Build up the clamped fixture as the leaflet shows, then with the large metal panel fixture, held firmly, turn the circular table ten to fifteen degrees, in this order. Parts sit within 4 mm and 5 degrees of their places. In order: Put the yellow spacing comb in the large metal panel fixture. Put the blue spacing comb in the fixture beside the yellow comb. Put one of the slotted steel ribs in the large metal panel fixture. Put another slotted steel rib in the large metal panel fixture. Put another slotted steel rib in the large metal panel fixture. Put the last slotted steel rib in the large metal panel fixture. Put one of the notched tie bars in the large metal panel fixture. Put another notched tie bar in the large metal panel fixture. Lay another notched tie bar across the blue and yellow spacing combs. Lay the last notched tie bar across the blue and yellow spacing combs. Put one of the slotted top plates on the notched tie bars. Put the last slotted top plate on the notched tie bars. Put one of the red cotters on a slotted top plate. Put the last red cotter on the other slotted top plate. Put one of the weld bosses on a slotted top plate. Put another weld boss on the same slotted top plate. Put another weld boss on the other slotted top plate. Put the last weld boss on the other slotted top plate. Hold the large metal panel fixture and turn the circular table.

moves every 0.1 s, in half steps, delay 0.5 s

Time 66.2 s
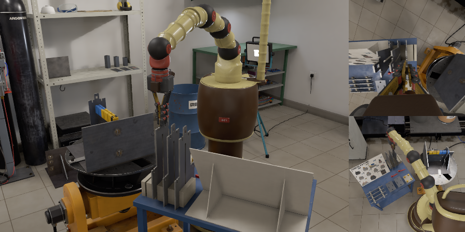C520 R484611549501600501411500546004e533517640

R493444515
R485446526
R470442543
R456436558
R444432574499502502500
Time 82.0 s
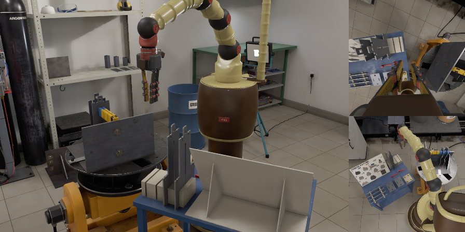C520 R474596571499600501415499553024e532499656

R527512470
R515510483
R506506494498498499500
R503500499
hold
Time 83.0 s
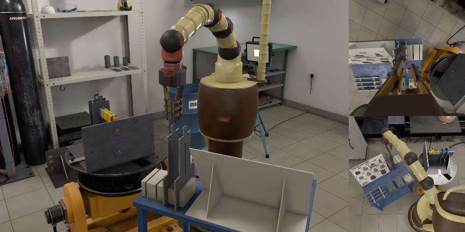C520 R495604543500600500411500545024e539516638

R500496504
hold
hold
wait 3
R502504504
R505514503
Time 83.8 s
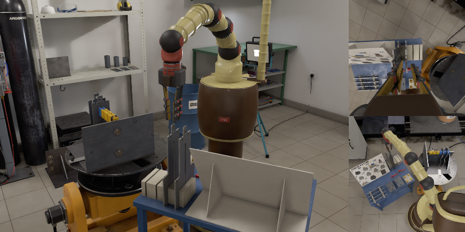C520 R495604543500600500411500545024e539516638

R505526503501500498500
R503532502
R501536503
R501532503
R502524504
R502514504
R502506504
hold
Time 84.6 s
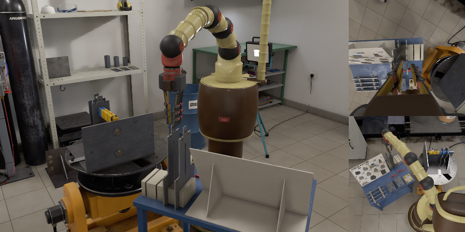C520 R495610543501600501411500545024e538518637

hold
R501496503500500500476
hold
hold
hold
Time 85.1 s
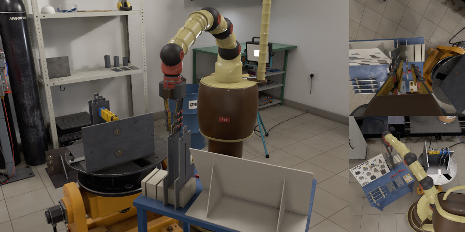C520 R496616543501600501411500545024e538520636

hold
hold
hold
hold
hold
hold
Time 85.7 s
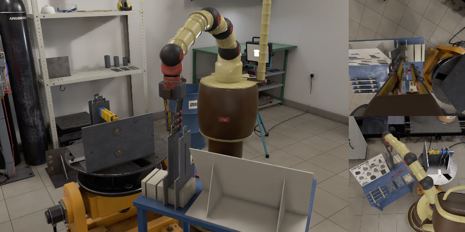C520 R495616543501600501411500545018e538520636

R502494504
R502486504
R502474504
R502466504
R501458503
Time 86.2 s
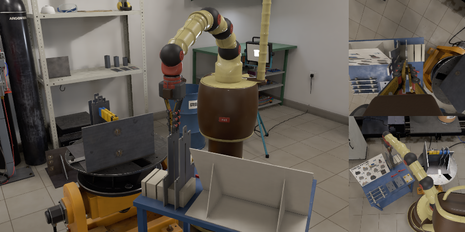C520 R495616543501600501411500545005e538520636

R501464503
R501468503
hold
hold
R503486502
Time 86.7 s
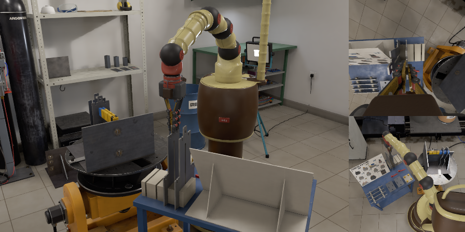C520 R496615543501600501411500545005e538519637

R503480502
R502468504
R502458504
R502444504
R502430504
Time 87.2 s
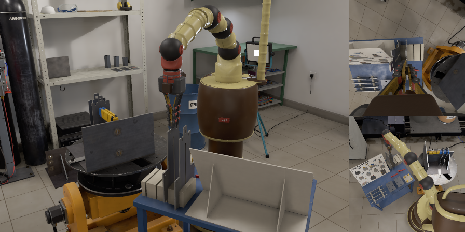C520 R495611543501600501411500545004e538518637

R502420504
R499412506
R492404516
R483398529
R468394546
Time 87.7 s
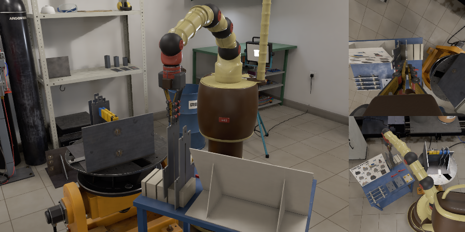C520 R495605543501600501411500545005e539516638

R454396561499502502500
R443400576499508502500
R439404582499512502500
R435412589500516500500
R432422594500518500500
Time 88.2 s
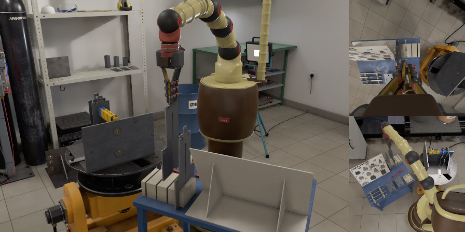C520 R493585545501600501411501545005e538509642

R427434598502520501500
R425444602501522503500
R425458606501522503500
R424468611500520500500
R423478613500520500500
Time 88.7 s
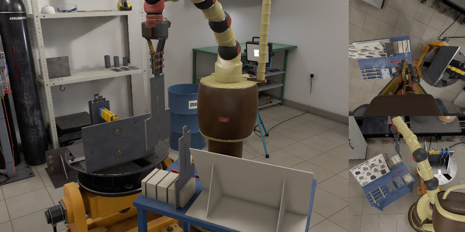C520 R478562564501600500415501552005e534496655

R423482610502522501500
R421486609502522501500
R424484608502520501500
R424484608502520501500
R424484608501518503500
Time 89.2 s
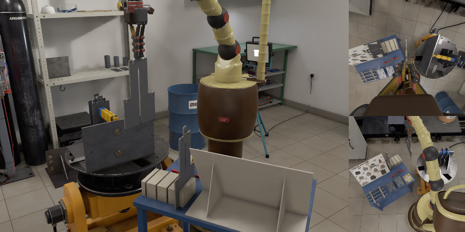C520 R458551592501600499426501568005e529486671

R424484608502512501500
R426486605502506501500
R431486596
R439488587
R448490576
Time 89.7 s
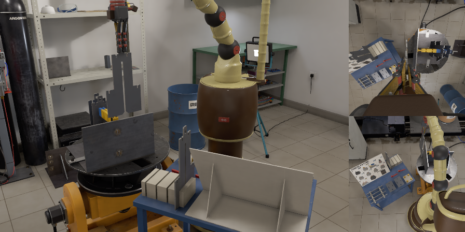C520 R436550620501600500441501580005e521483684

R455490567499500502500
R464492556
R471494545
R480500533
R489508522
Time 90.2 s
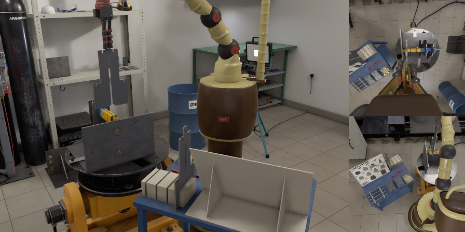C520 R416550647502600500445501584005e511486693

R497514512
R503512507
R505510503
R504506500
R503500502
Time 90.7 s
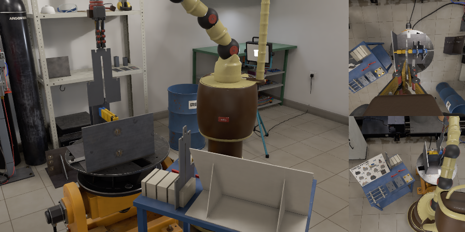C520 R406552660501600500445501584005e505490698

R503494502
hold
hold
hold
hold
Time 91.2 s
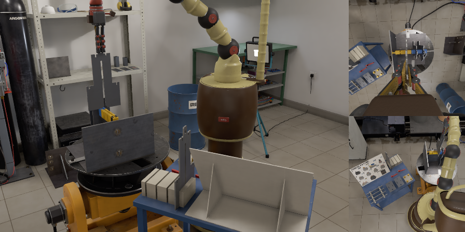C520 R405558662501600500445501584005e505490699

R508486502
hold
R506486501
hold
hold
hold
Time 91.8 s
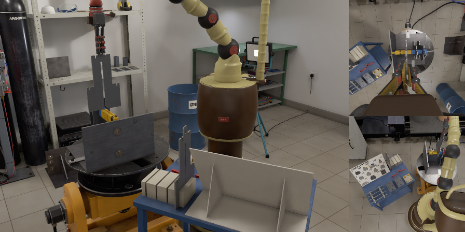C520 R405559662501600500445501584004e504490699

hold
hold
hold
hold
hold
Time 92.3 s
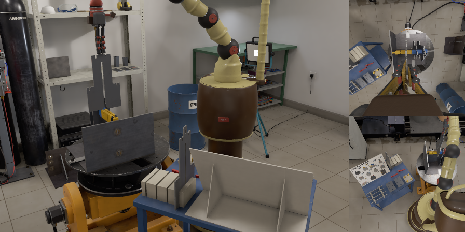C520 R405559661501600500445501584004e505490699

R505488503
R505492503
R504494505
R504494505
R504494505502500501500
R505498503
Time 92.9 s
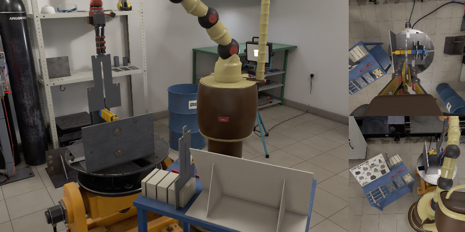C520 R406559661501600500445501584004e505490699

R505498503
R505498503
R503498502
R503498502
R503498502
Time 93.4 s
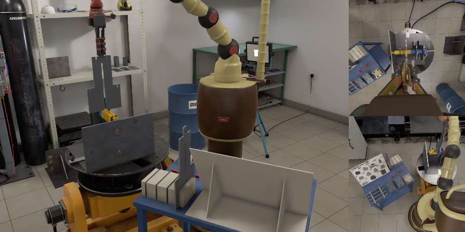C520 R406561662501600500445500584005e505490699

R503498502
R505498503
R505498503
R503496502
hold
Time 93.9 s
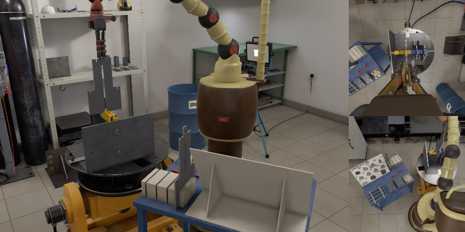C520 R406564662501600501445500584005e505490699

hold
hold
hold
hold
R503498502
